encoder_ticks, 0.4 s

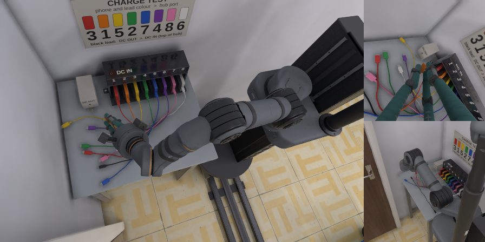R joints -38 32 60 85 117 -62 64, 699 -86 149, 30 -76 -57, 22 -53 82, 19. Torso joints 788. Base. Camera 678 267 960, -27 -32 -91, -94 30 17
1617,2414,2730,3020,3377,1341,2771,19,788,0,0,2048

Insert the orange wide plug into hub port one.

1681,2425,2758,2940,3531,1234,2768,0,788,0,0,2048
